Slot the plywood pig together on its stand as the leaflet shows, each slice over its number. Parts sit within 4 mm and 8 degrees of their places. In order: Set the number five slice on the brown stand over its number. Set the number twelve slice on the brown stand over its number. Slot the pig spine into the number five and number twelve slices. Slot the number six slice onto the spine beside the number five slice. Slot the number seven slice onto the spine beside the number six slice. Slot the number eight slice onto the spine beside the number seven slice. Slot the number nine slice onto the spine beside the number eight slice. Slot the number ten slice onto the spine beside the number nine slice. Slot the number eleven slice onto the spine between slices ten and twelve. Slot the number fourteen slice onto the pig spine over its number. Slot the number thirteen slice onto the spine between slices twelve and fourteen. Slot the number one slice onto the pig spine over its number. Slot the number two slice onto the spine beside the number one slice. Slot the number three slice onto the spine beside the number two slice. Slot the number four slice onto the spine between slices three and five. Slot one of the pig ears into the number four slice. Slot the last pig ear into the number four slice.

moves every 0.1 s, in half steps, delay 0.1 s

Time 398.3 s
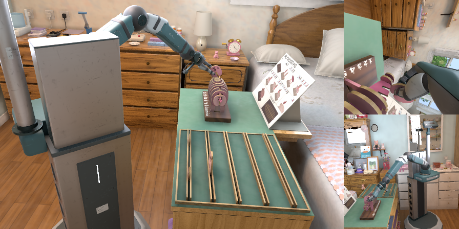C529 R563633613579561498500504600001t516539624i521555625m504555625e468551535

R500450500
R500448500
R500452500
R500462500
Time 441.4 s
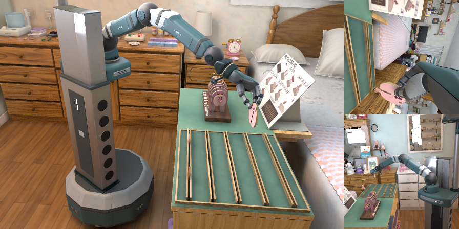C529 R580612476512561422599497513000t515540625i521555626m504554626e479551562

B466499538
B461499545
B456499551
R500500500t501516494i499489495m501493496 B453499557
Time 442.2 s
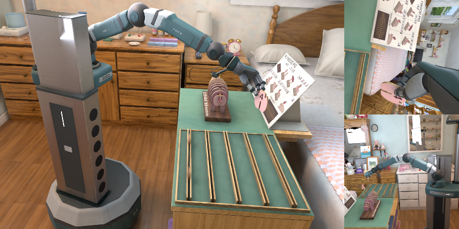C529 R592612506536561430590497544000t515539625i520555625m504554626e469551556

R501500502 B439497583
B438496586
B437496587
R501500502 B437495588
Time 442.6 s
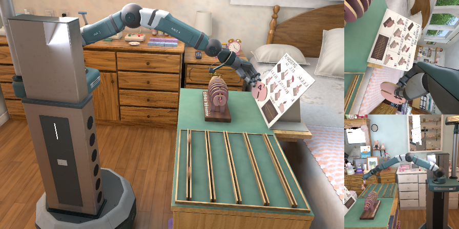C529 R595612529552561440577497564000t515539625i520555625m504554626e463551549

B436495588
B437495587
B437495586
B438495584
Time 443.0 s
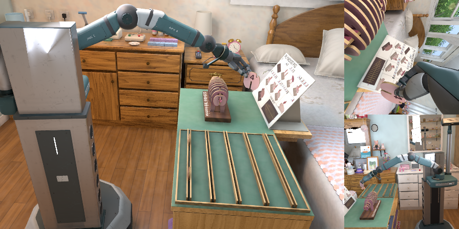C529 R591612556565561456558497581000t515539625i520555625m504554626e459551541

B439495582
B442496579
B445496575
B447496572
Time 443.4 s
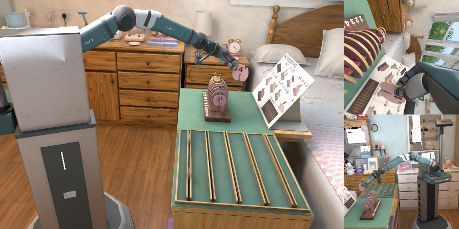C529 R582612579574561473537497593000t515539625i520555625m504554626e457551533

R500500500 B450496568
B454497562
B458497555
B462497551
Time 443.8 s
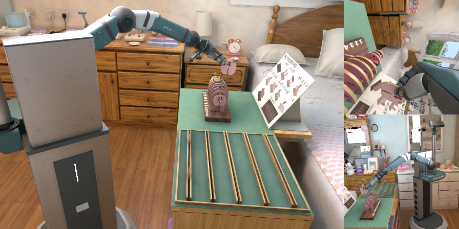C529 R570612596578561488517497598000t515539625i520555625m504554626e457551526

R500500500 B466498545
R500500500 B471498537
B476499529
R500500500 B482499523
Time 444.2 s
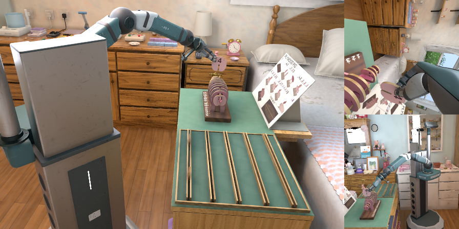C529 R560612606579561499503497600000t515539625i520555625m504554626e458551521

B487499516
R501500498 B492499512
hold
hold
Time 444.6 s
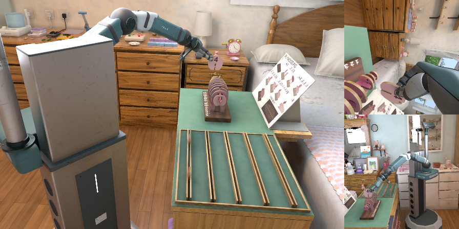C529 R556612609579561503498497600000t515539625i520555625m504554626e459551519

hold
hold
hold
hold
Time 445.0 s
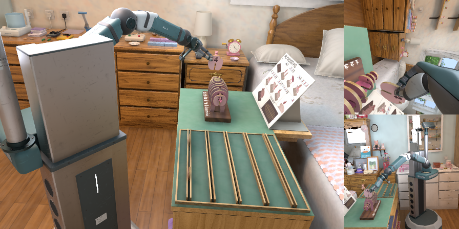C529 R556612609579561503498497600000t515539625i520555625m504554626e459551519

hold
hold
hold
R511510496498500499500
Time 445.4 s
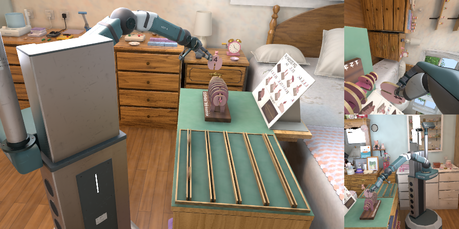C529 R556612610579561503498497600000t515539625i520555625m504554626e458551519

R519522492497500498500
R522536491495500496500
R518542493
R511540496500500497500
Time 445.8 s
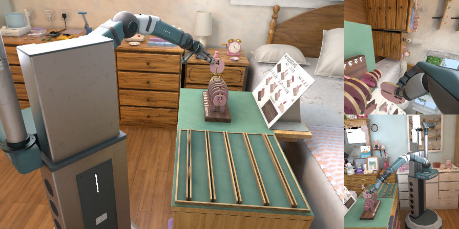C529 R559617608580560502498500600000t515539625i520555625m504554626e460554519

R504530498
hold
R500504500
hold
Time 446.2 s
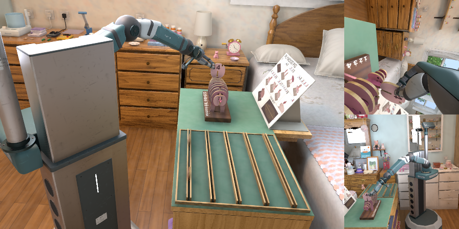C529 R560622608581559502498500600000t515539625i520555625m504554626e462558520

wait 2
R500500497
R500504497
R500518497
R498532499
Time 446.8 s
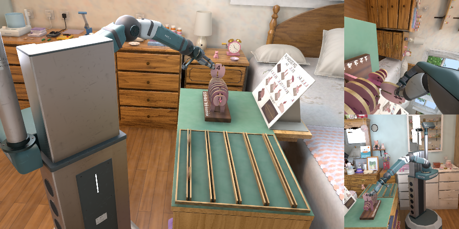C529 R561623608581559502498500600000t515539625i520555625m504554626e462558520

R500540500
R500536500
R500522500
hold
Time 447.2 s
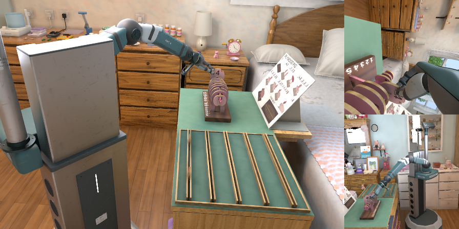C529 R561631607581559502498500600000t515539625i520555625m504554626e463561521

hold
Rt500516494i500490496m500494497
hold
R500500500
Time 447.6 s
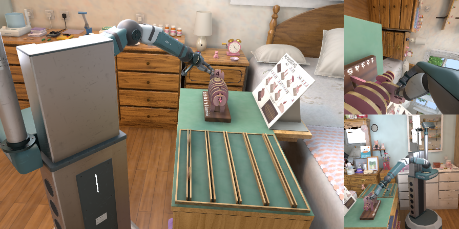C529 R560631608581559502498500600000t515539625i521555625m504555626e463562521

R500504500
R500514500
R499524502
R499530502
